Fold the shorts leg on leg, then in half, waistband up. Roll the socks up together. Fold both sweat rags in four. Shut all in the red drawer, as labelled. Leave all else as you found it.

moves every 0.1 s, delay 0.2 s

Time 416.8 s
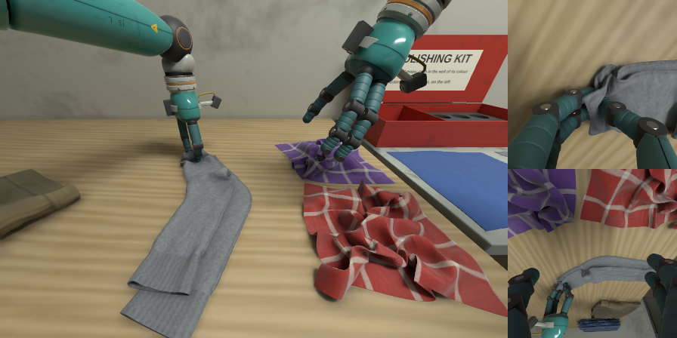C534 R529528319453588500499499400125t500428646i512571646m488571647e606495267 L465556347504600494551493414000t500513646i512497648m488497648e431483285 E500533

Lt500474485
hold
hold
L499503500
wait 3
L500498500502500501500
L499496500505500503500
L500492499508500505500
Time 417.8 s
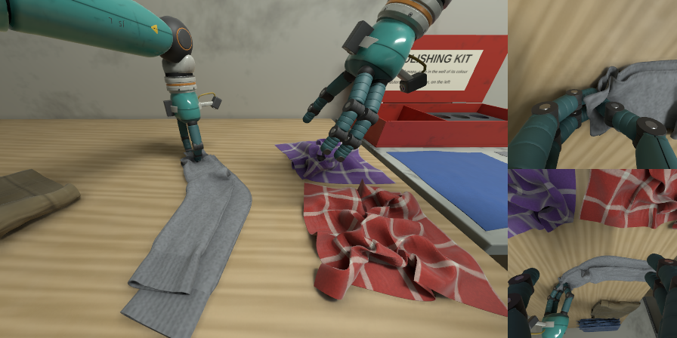C534 R529528319453588500499499400125t500428646i512571646m488571647e606495267 L465557347504600494551493414000t500511645i512498646m488497647e431483285 E500533

L501488497509499506500
L502488496510499506500
L503491495511500506500
L505492493511500506500
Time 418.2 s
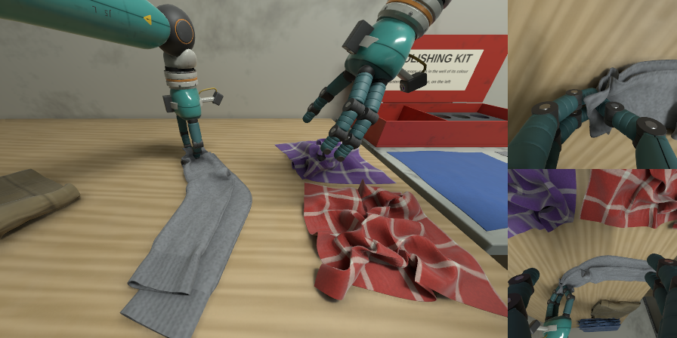C534 R529528319453588500499499400125t500428646i512571646m488571647e606495267 L465553347497600504551505414000t500511645i512498646m488497647e425480284 E500533

L505493492511500507500
L506495491511500507500t500475486
L507496490511500507500
L507498489511500507500
